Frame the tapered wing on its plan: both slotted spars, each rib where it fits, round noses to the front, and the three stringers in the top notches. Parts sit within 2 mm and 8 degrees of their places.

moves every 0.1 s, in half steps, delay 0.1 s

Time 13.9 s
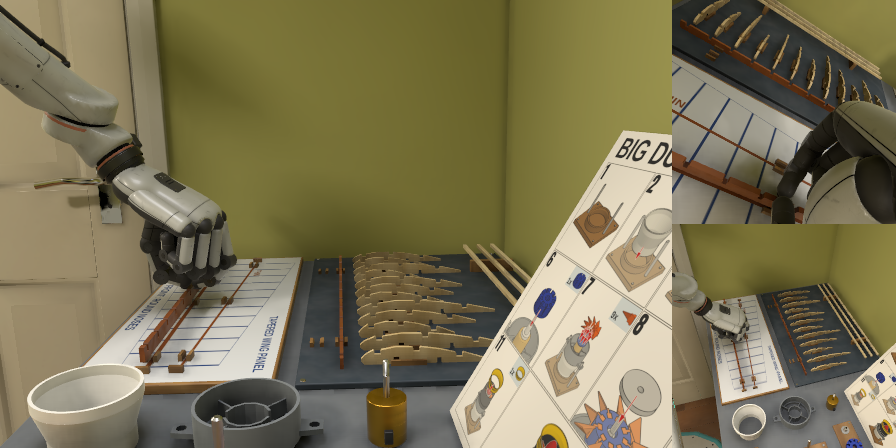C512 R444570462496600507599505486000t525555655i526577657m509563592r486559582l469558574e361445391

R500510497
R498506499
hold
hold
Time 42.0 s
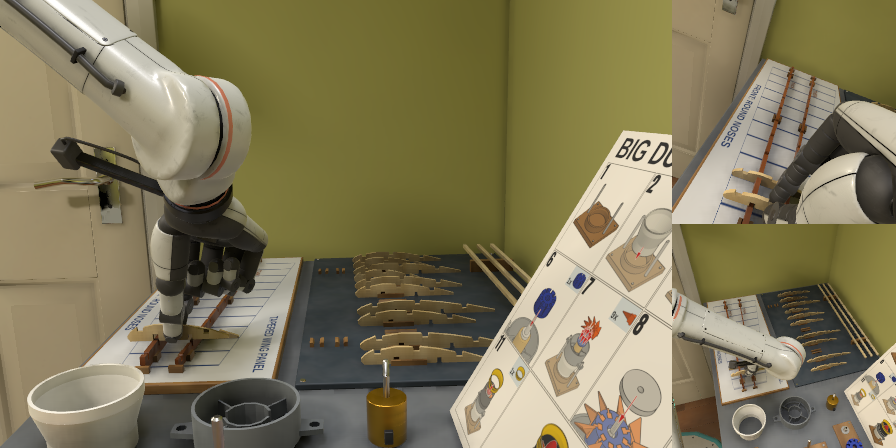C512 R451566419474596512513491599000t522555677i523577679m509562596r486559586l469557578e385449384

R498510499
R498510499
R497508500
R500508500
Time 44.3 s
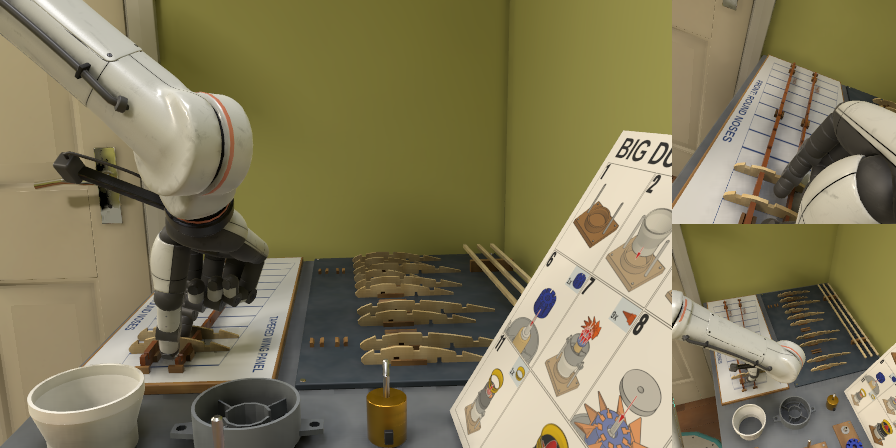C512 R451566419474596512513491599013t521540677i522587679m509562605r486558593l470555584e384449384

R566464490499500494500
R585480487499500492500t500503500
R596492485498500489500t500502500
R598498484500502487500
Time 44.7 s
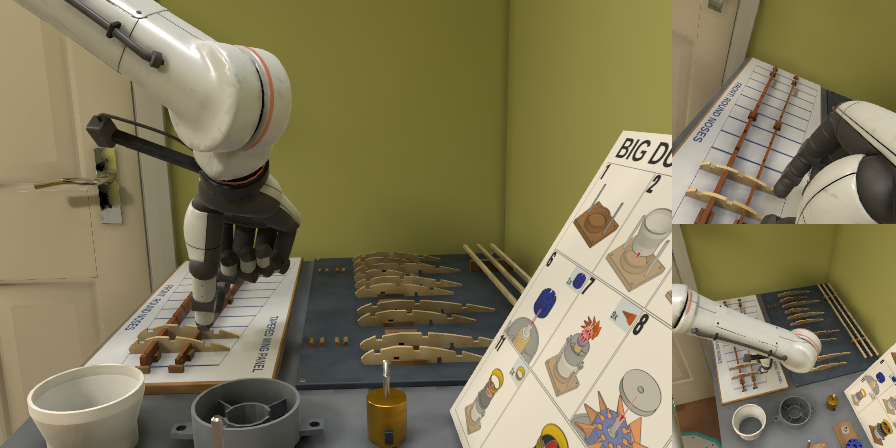C512 R467560416479597511512491599008t521545676i522587679m508562605r486557594l470555585e393452383

R596500482499502484500
R595500484500502483500
R596498485500502483500
R595498484499500484500
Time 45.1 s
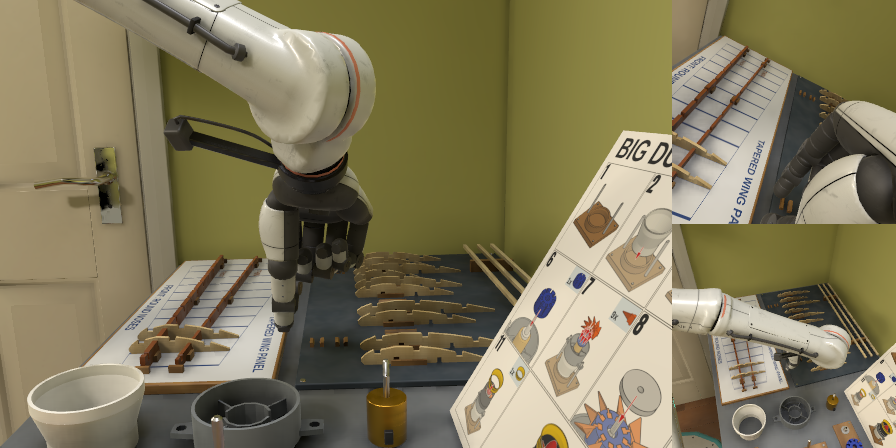C512 R489560413488599512512490599007t521546676i522587679m508562605r486557594l470555585e406459381

R595498484499500484500
R595500484499502484500
R589504485500502487500
R575510487i500500499
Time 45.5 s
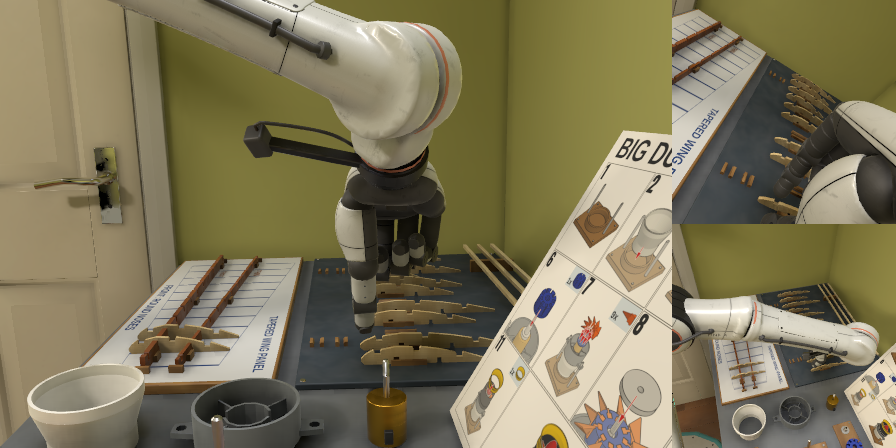C512 R511560410497599511512489599007t521546676i522587679m508562605r486557594l470555585e418470379

R552518491499500494500
R528522496
R508520499i500501500
hold
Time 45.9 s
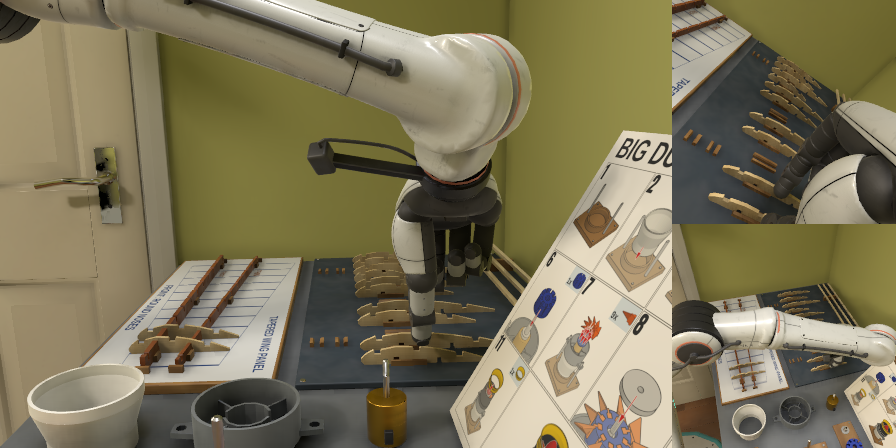C512 R521564408499599511511489599007t521546677i522587678m508562605r486557594l470555585e425476379

Rm499500500
hold
hold
R497512500t500504500i501498501
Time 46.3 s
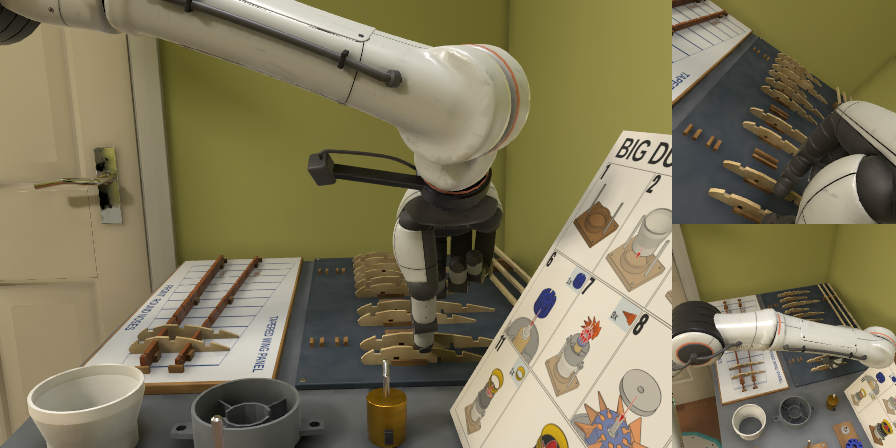C512 R521565408500599511511489599007t521546677i523587678m508562606r486557594l470555585e424476379

R497522500t500505500i501497501
R498522499i501496500
R498516499t500504500i501494500
Rt500504500i501495500
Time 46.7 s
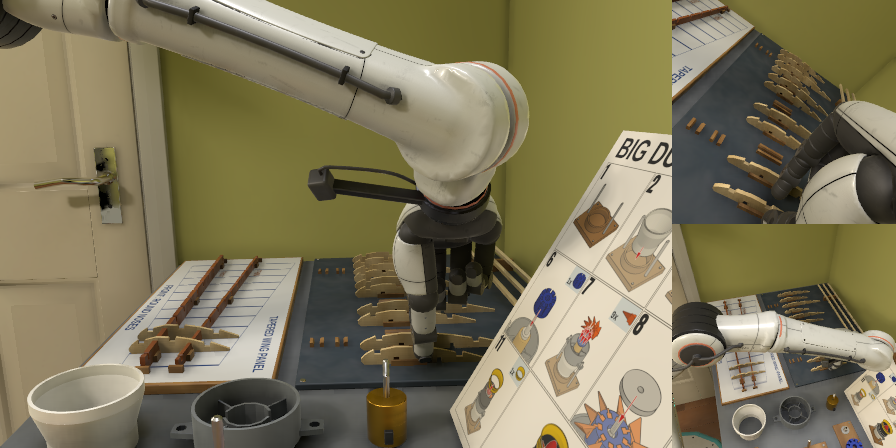C512 R521569408500599511511489599001t521550677i524583678m508562606r486557594l470555585e425477378

Rt500504500i500495500
Rt500499500i500494500
Ri500495500
Rt500503499i500497499
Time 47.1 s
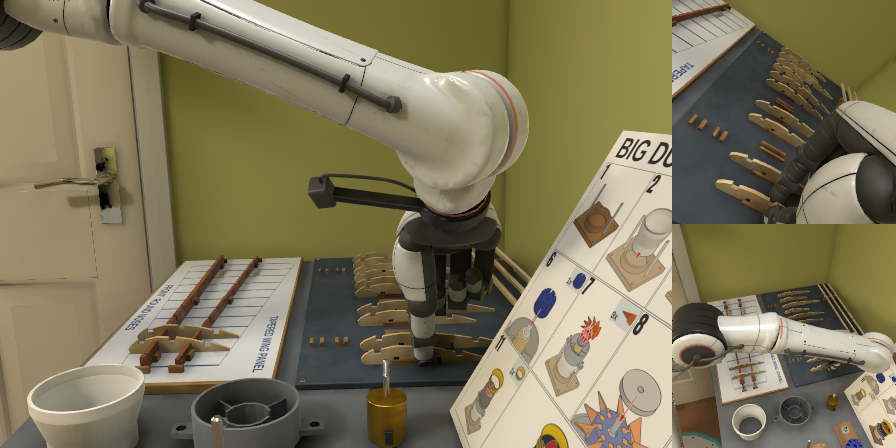C512 R521570408500599511511489599000t521553677i524577679m507562605r486557594l470555585e425477378

Rt500509498i500495497m501500497r500500498l500501498
R498484499t501511498i500494497m501500495r500500496l501500496
R494468501t501508498r500500496l501501496
R480456510i501492497m501500495r500500496l501501496
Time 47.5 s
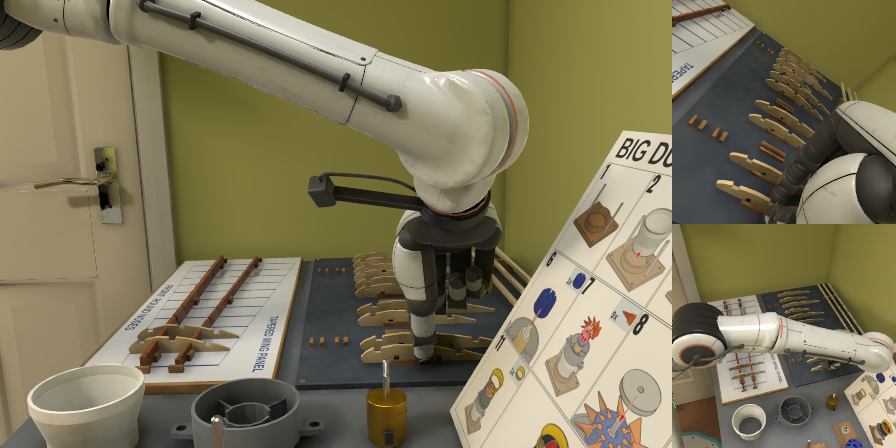C512 R521568408500599511511489599000t521556676i523576678m508562602r486557591l470556582e424476379

R461454521t501506498m501500496r500500496l501501496
R438466536i501492498m500500496r500500496
R418482548i501493498m500500496r500501496l500501497
R410494552m500500496r500501496l500501497
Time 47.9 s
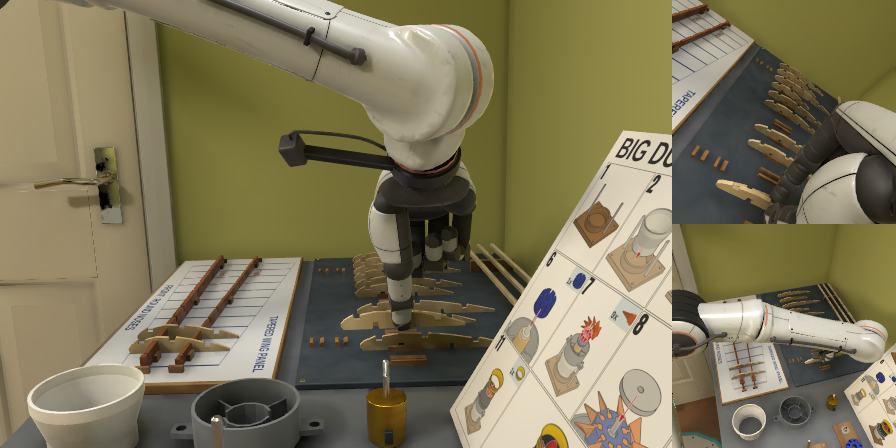C512 R511560414500599511511489599000t521555676i523576678m509562597r486557586l470557577e413464382

R410498552m500500496r499501496l500501497
R411500551m500500496r499501497l500501497
R411498551
R410498552m500501497r500502498l500501498
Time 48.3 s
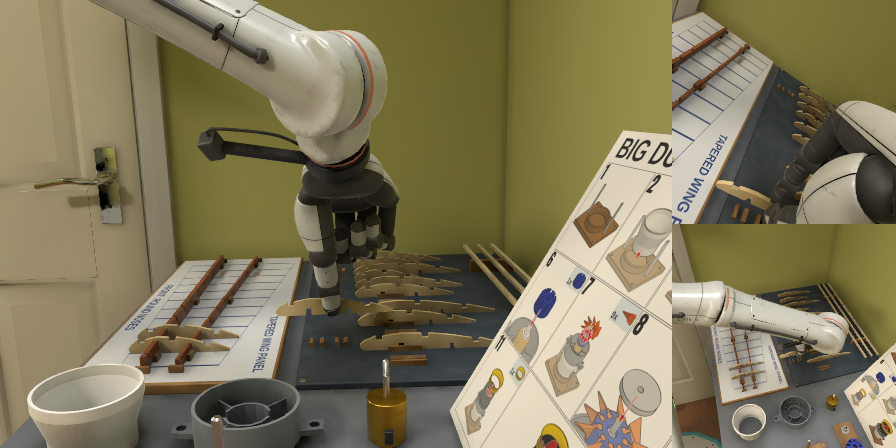C512 R491560426501599510512490599000t521555676i523576678m509562592r486558581l469558574e397454386

R411498551
R411498551
R409498551m500501499r499502499
R410498550
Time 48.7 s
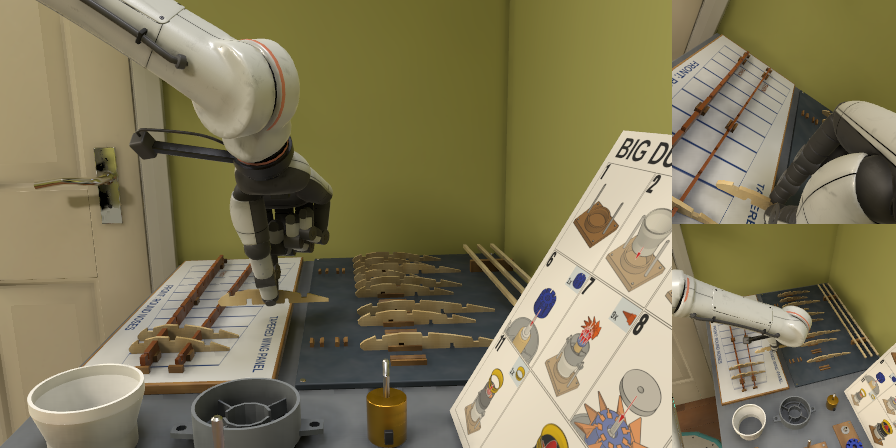C512 R472560437501599510512490599000t521555676i523576678m509564590r486560580l469559572e381448389

R414498548
R429504541502500501500
R446510532
R466516519
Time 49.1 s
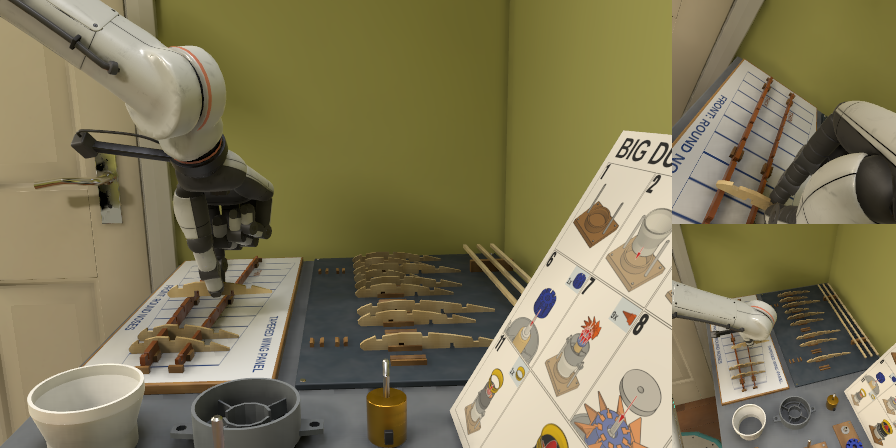C512 R454561447501599510512490599000t521555676i523576678m509564589r485561579l469559572e369445389

R484516508
R496510499
R500504497
hold
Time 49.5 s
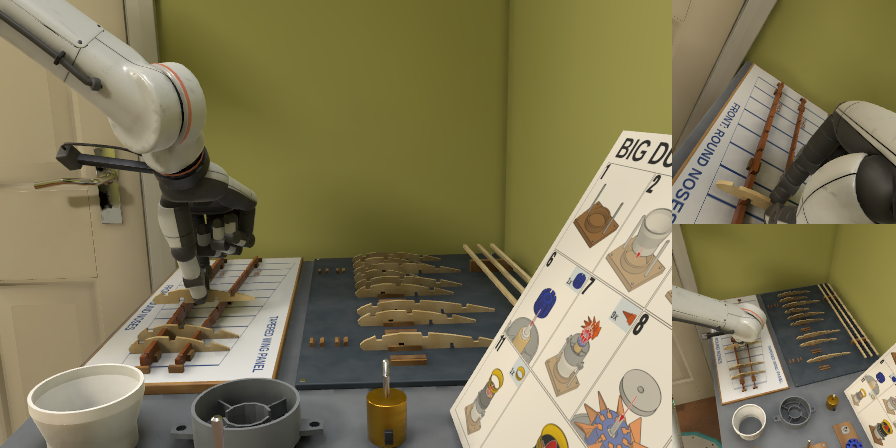C512 R451564449500599510512490599000t521555676i523576678m509564589r485561579l469559572e369445389

hold
R498498499
R497500500496502499500
R498502503491504498500
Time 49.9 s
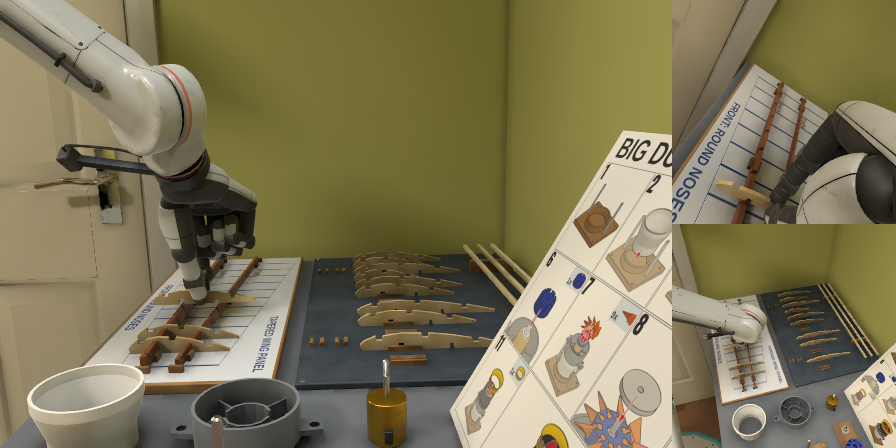C512 R451564449500600510512491599000t521555676i523576678m509564589r485561579l469559572e369445389

R499506502
R498508499
R500510497
R498510499t500507498
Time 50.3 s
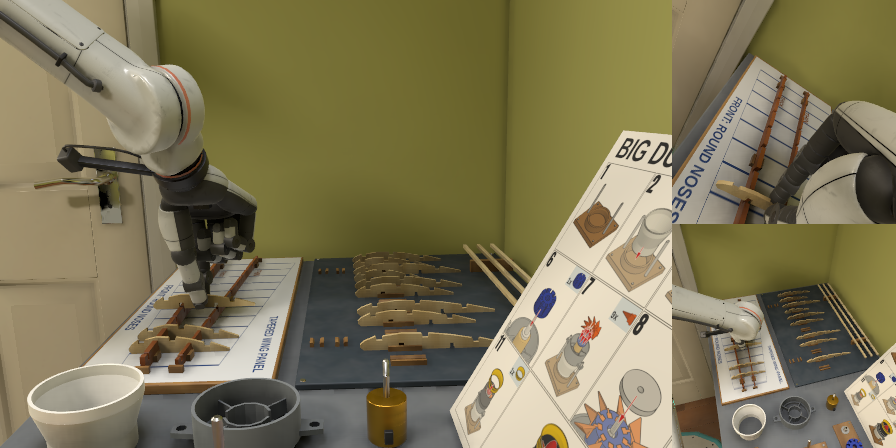C512 R451566449501600507513493599000t521555676i523576678m509564589r485561579l469559572e369445390

R498510499
R498510499
R500508500
R500508500
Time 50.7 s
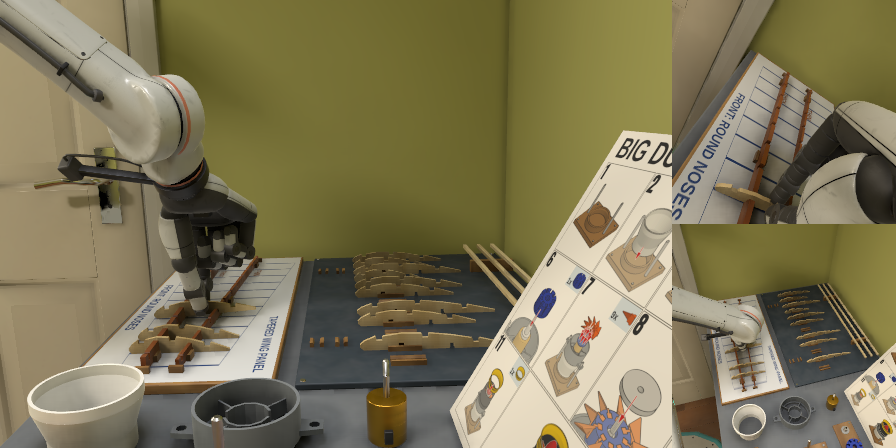C512 R451568449501600507513493599000t520555676i523575678m509564589r485561579l469559572e371446390

hold
R498498499
hold
hold
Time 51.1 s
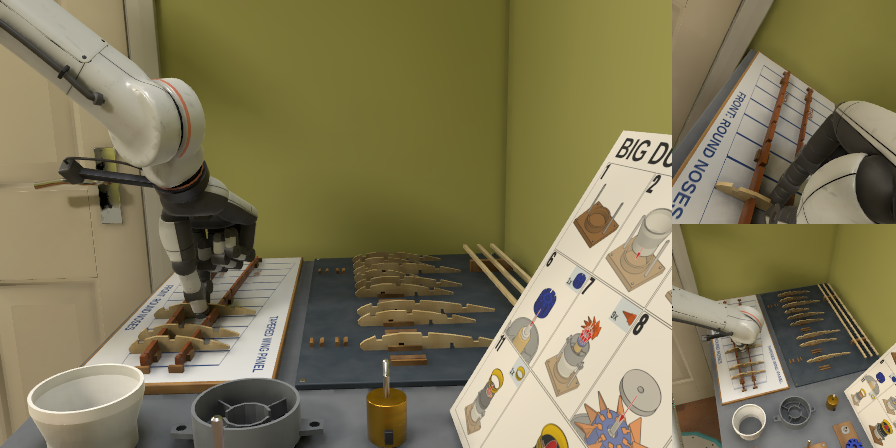C512 R451568449501600507513493599000t520555676i523575678m509564589r485561579l469559572e371446390

hold
hold
hold
R501494498
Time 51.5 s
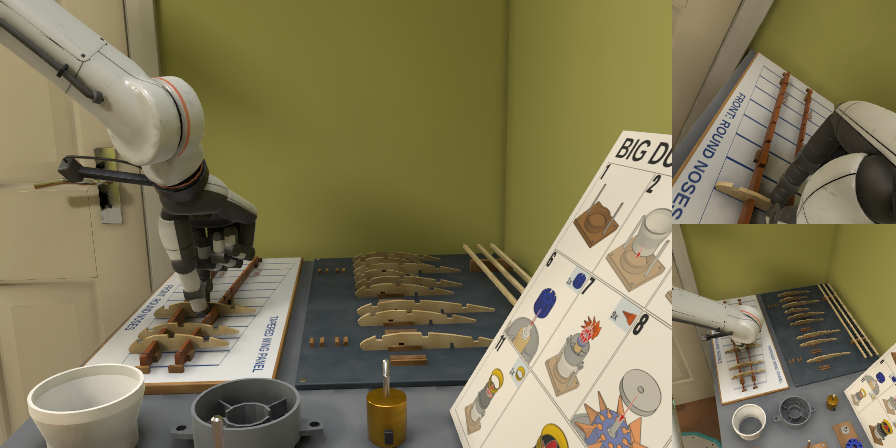C512 R451568449501600507513493599000t520555676i523575678m509564589r485561579l469559572e371446390

R501490498
R500488497502500501500
R500490497503502502500
hold
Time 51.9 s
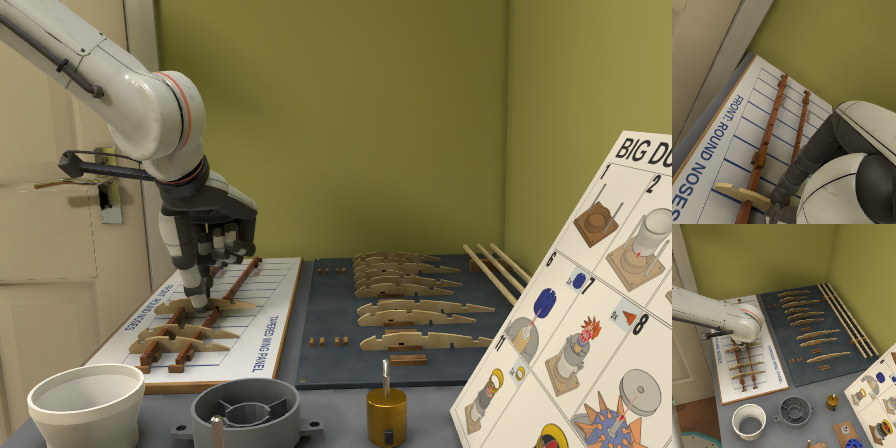C512 R451566449500600508514492599000t520555676i523575678m509564589r485561579l469559572e370446390

R501498498502500501500
hold
hold
hold
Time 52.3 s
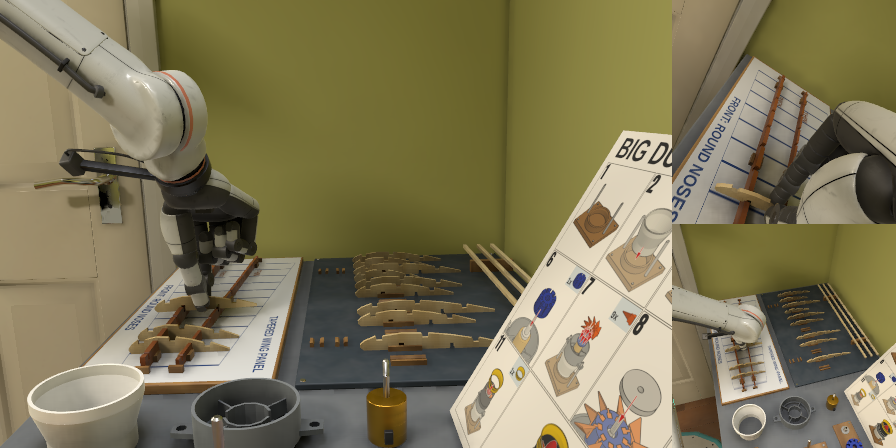C512 R451566449500600509514492599000t520555676i523575678m509564589r485561579l469559572e370446390

hold
R498500499499502502500
R497500500498504503500
R497502500
R498504499
R498508499
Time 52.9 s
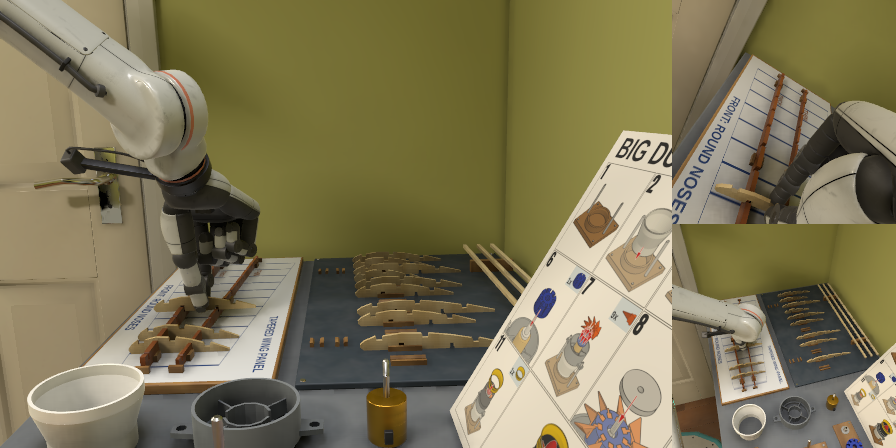C512 R451567449498600507516493598000t520555676i523575678m509564589r485561579l469559572e371446390

R498508499
R498508499
R500508497
R500506497500502500500
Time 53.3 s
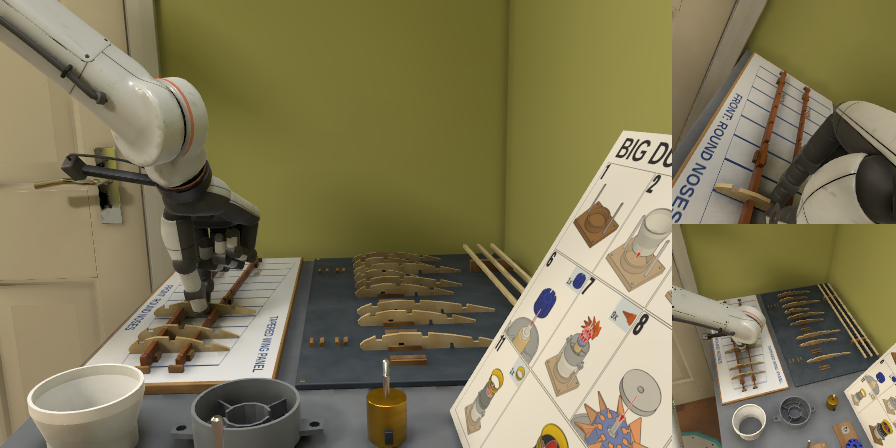C512 R451569449498600507516493598000t520555676i523575678m509564589r485561579l469559572e372446390

hold
Rt501508498i501495498
hold
hold
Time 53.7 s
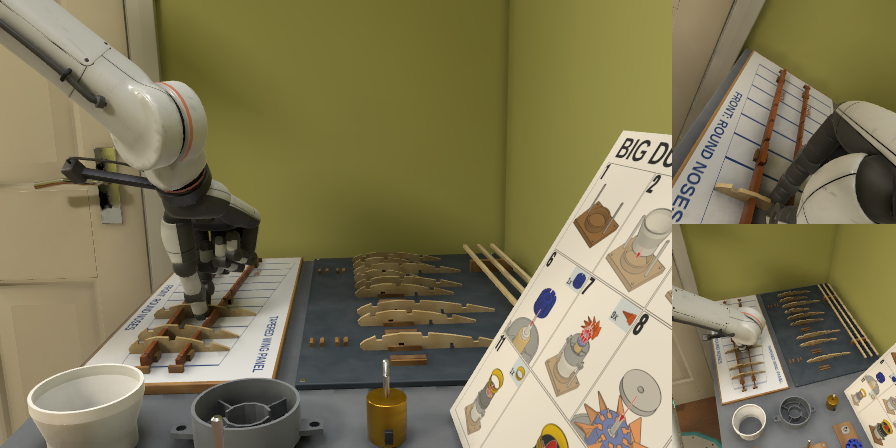C512 R451569449498600507517493598000t520555676i523576678m509564589r485561579l469559572e372446390

Rt500503499i500497499
Rt500499500i500499500
Rt500498500i500501500
Rt500498500i500501500
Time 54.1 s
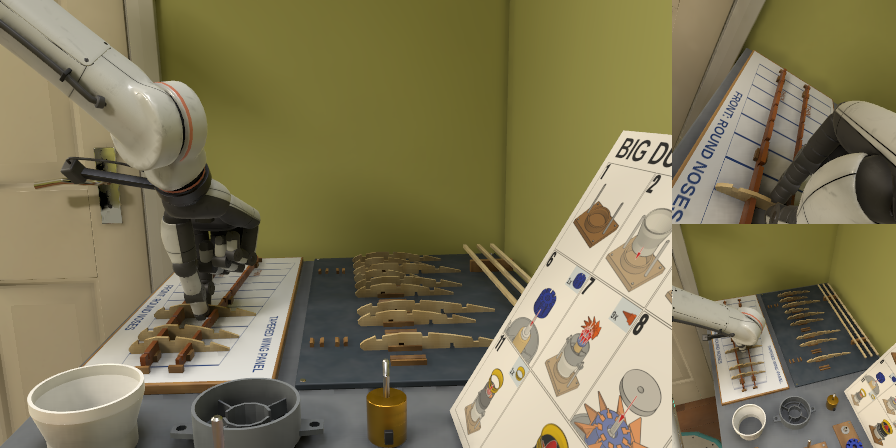C512 R451569449498600507517493598000t520554677i523576678m509564589r485561579l469559572e372446390

Rt500498500i500502500
Rt500497500i499503500
Rt501490500i499510500m500497504r500498505l501498505
Rt501489500m500499505l500498505
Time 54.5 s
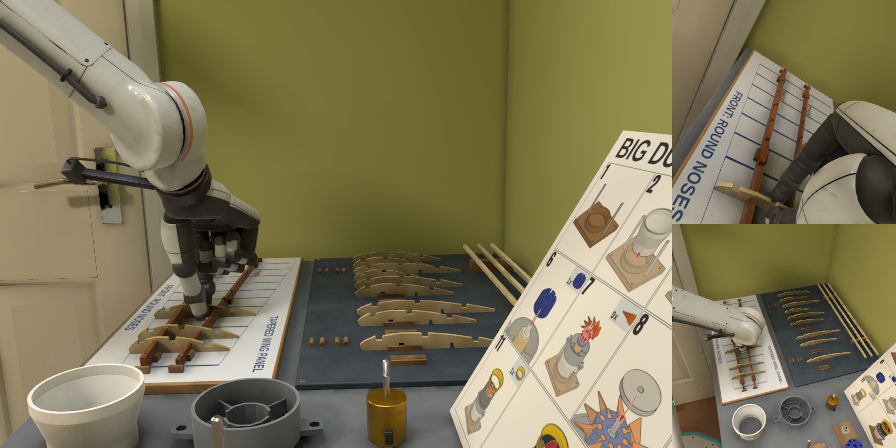C512 R451569449498600507517493598000t520551676i523580678m509564590r485560581l469559573e372446390

Rt501489500i499507500m500498511r500498510l501498508
Rt501493500m500500507r500498507l501499506
R498490499t501495501r500500505l500500504
R498472499t501497501m500500503r500500503l500500502
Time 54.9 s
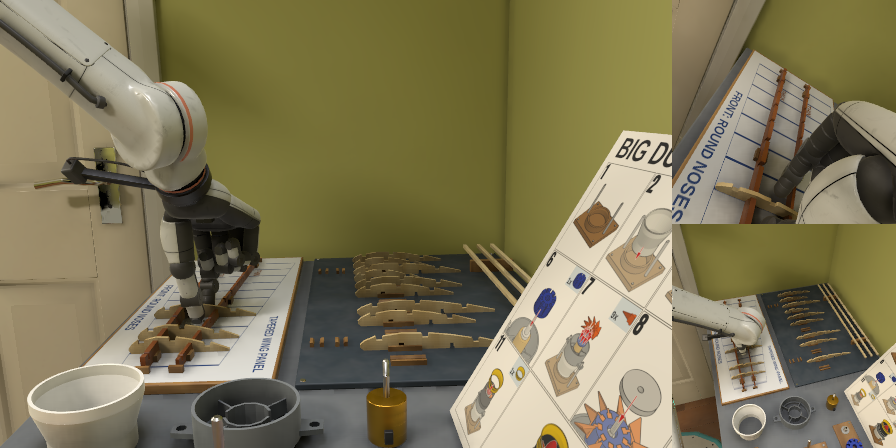C512 R451569449498600507517493598013t521541676i522587678m509562599r486558590l469556581e372446390

R517458498t500503501r500500503l500500502
R546454492t500506500m499500503l501499503
R574466486500498500500m499500503r500499502l501499502
R590482483m500500503
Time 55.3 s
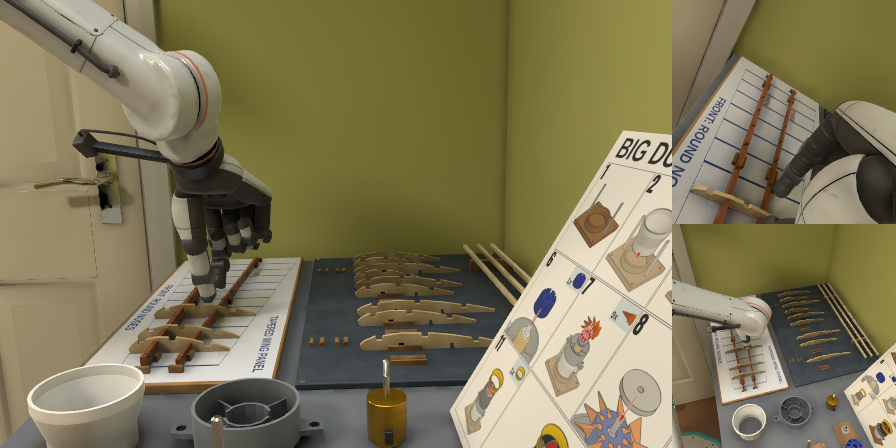C512 R460560447499600507516493598008t522545677i522587678m509562603r486557593l469556584e374446390

R600496483503498500500m500500503
R604500481
R603500480502498497500
R600498483
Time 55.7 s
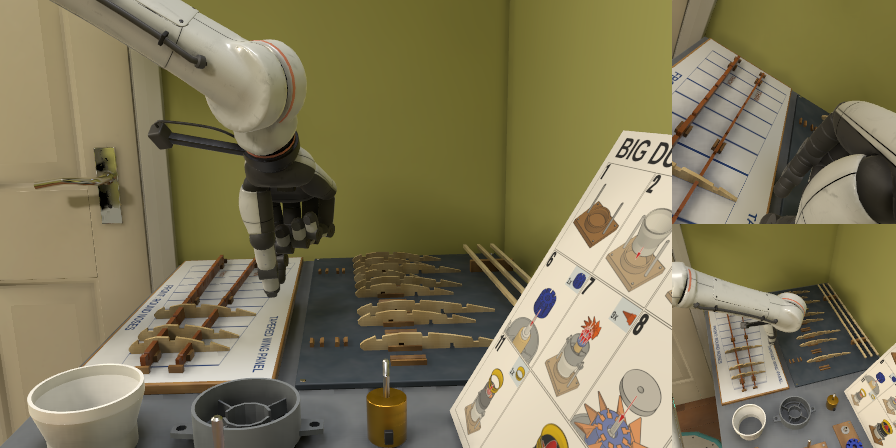C512 R483560444498600509514491599008t522545677i522587678m509562605r486557594l470555584e393452391

R602498482501498496500
R602498482501498496500
R600498483502498497500
R600498483
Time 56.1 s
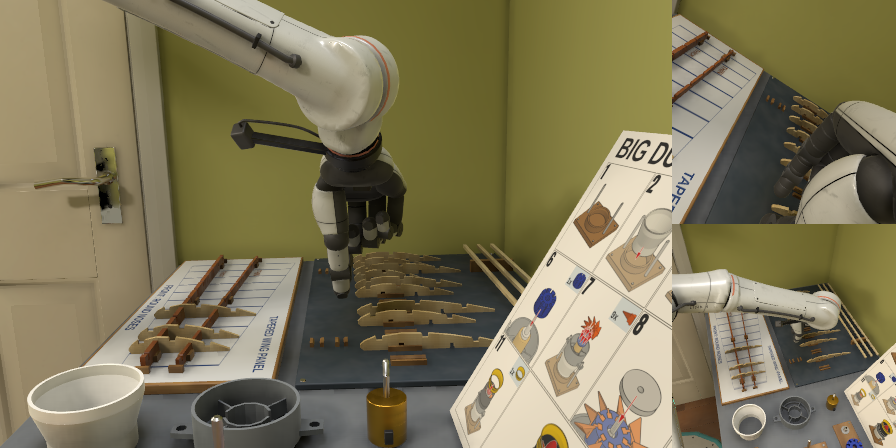C512 R506560441499600510512491599008t522545677i522587678m509562605r486557594l470555584e411463391

R589504485501500496500
R572510487
R547516491
R521522496
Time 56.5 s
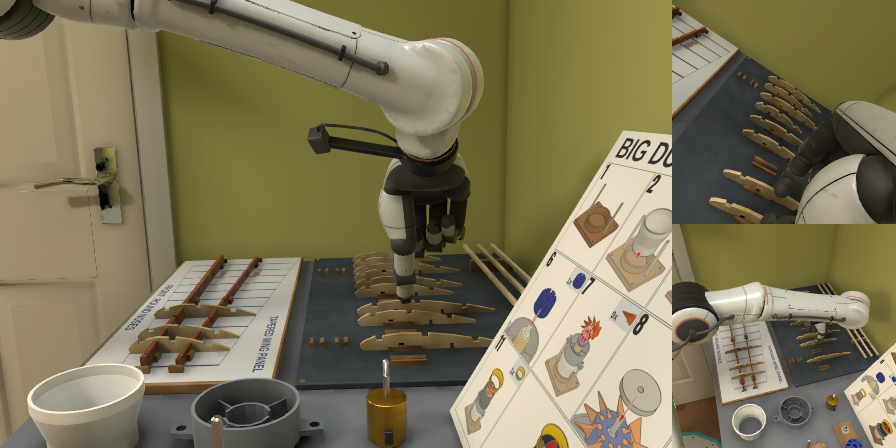C512 R522562438499600510511490599008t522545677i522587678m509562605r486557594l470555584e424475391

R506518499
Rm499500500
hold
hold
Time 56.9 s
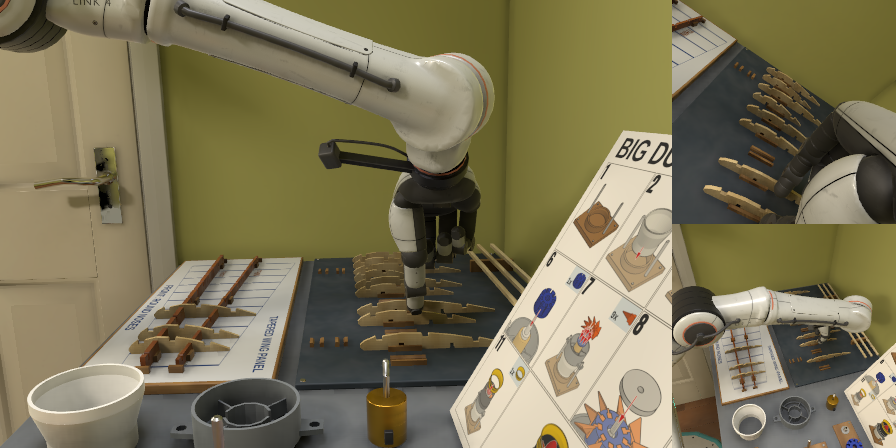C512 R523565438500599510512490599008t522545677i522587678m508562605r486557594l470555584e425476391

Ri501500500
R498500499t500503500i501498500
R498512499t500505500i501496500
R498522499
R497522500502500501500t499504500i500496500
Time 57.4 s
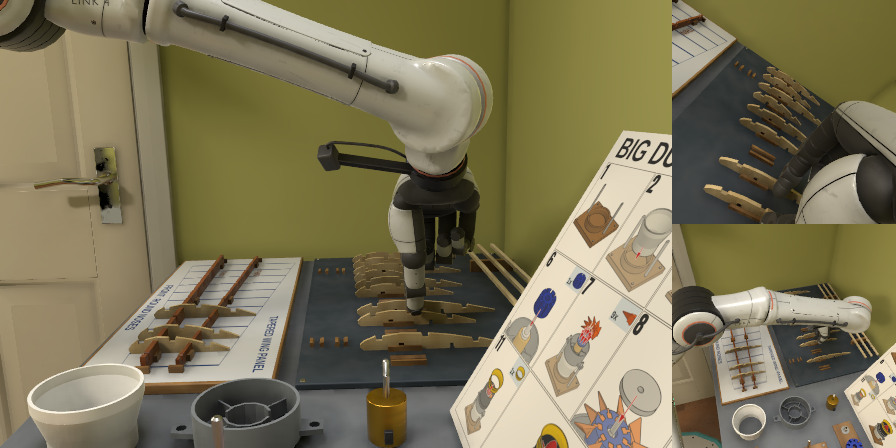C512 R523567438500600510512490599003t522549677i523585678m508562605r486557594l470555584e425477391

R497516500t499504500i500496500
R498508499t499504500i500496500
Rt500504500i500496500
Rt500505500i500496500
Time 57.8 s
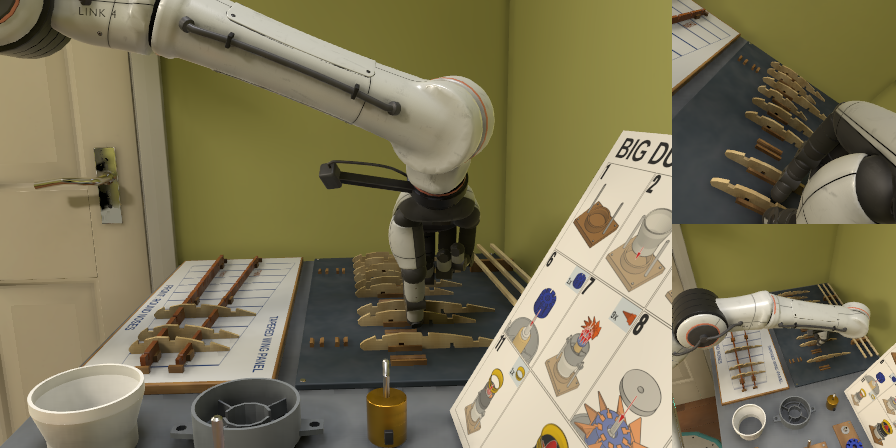C512 R523570438500599511512490599000t521553677i524580678m508562605r486557594l470555584e426478391

Rt500505500i500496500m501500500
Rt500506500i500495500
R497496500t501504498i500497499r500500499
R498486499t501507497i501494497m500500496r500501496l501501497
